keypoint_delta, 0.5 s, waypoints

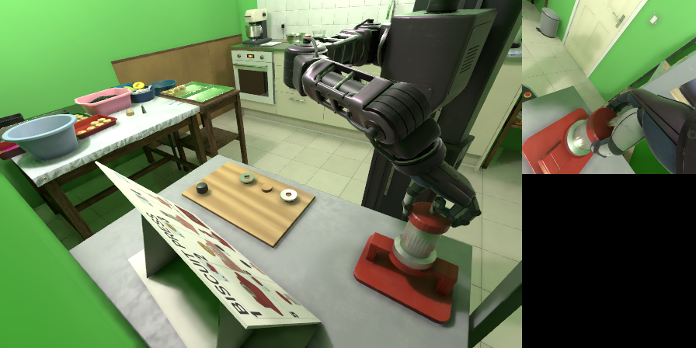R 265 312 289, 0 100 1, 95 1 -33, 53, tips 13 7 105, 20 73 105, 6 73 105, -8 34 50, -18 33 46. Base. Camera 1327, -4 58 81, 100 7 0

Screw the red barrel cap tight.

R500500501550501531450501469t500514499i499492500m500491499r500500498l500500498 B500500500
